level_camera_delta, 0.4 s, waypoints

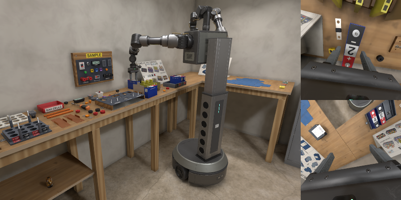R 497 -12 2265, 0 100 0, -86 0 -52, 110. L -177 362 1868, 0 100 0, -67 0 -74, 61. Base. Camera 1321, 0 30 95, 100 0 0

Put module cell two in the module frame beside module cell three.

R500500500 L500526500500500500500
